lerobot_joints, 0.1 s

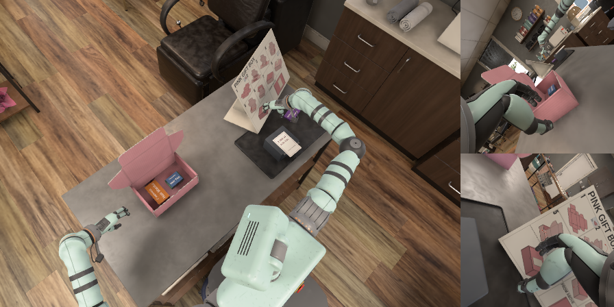R joints 11 94 -8 80 126 -58 -26, 477 -576 119, 7 -15 -99, 91 42 0, 65, tips 13 1 105, 18 79 105, 3 78 105. L joints 47 54 -20 82 141 -88 -36, 538 216 130, 7 -42 -90, -15 89 -43, 40, tips 13 -13 105, 18 -65 105, 3 -65 105. Torso joints 235. Base. Camera 76 171 1252, 30 -35 -89, -70 -71 4
{"right_j1.pos": 11.1, "right_j2.pos": 94.2, "right_j3.pos": -8.3, "right_j4.pos": 80.5, "right_j5.pos": 126.2, "right_j6.pos": -58.1, "right_j7.pos": -26.0, "right_grip.pos": 81, "right_thumb_x.pos": 12.7, "right_thumb_y.pos": 0.6, "right_thumb_z.pos": 104.7, "right_index_x.pos": 17.6, "right_index_y.pos": 78.8, "right_index_z.pos": 105.2, "right_middle_x.pos": 3.1, "right_middle_y.pos": 78.2, "right_middle_z.pos": 105.1, "left_j1.pos": 46.8, "left_j2.pos": 53.9, "left_j3.pos": -19.7, "left_j4.pos": 82.3, "left_j5.pos": 140.9, "left_j6.pos": -87.7, "left_j7.pos": -36.1, "left_grip.pos": 49, "left_thumb_x.pos": 12.6, "left_thumb_y.pos": -13.1, "left_thumb_z.pos": 104.6, "left_index_x.pos": 18.0, "left_index_y.pos": -65.3, "left_index_z.pos": 105.3, "left_middle_x.pos": 3.4, "left_middle_y.pos": -65.2, "left_middle_z.pos": 105.5, "t1.pos": 234.7, "forward.pos": 0.0, "left.pos": 0.0, "turn_left.pos": 0.0}

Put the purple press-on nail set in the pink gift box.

{"right_j1.pos": 11.1, "right_j2.pos": 93.2, "right_j3.pos": -7.7, "right_j4.pos": 72.1, "right_j5.pos": 127.5, "right_j6.pos": -60.2, "right_j7.pos": -28.2, "right_grip.pos": 82, "right_thumb_x.pos": 12.8, "right_thumb_y.pos": 0.4, "right_thumb_z.pos": 104.6, "right_index_x.pos": 18.4, "right_index_y.pos": 79.2, "right_index_z.pos": 105.6, "right_middle_x.pos": 3.1, "right_middle_y.pos": 78.5, "right_middle_z.pos": 105.1, "left_j1.pos": 46.8, "left_j2.pos": 53.8, "left_j3.pos": -19.7, "left_j4.pos": 82.2, "left_j5.pos": 140.9, "left_j6.pos": -87.7, "left_j7.pos": -36.1, "left_grip.pos": 49, "left_thumb_x.pos": 13.1, "left_thumb_y.pos": -12.5, "left_thumb_z.pos": 104.6, "left_index_x.pos": 17.9, "left_index_y.pos": -64.7, "left_index_z.pos": 105.3, "left_middle_x.pos": 3.5, "left_middle_y.pos": -64.4, "left_middle_z.pos": 105.5, "t1.pos": 234.7, "forward.pos": 0.0, "left.pos": 0.1, "turn_left.pos": 0.0}
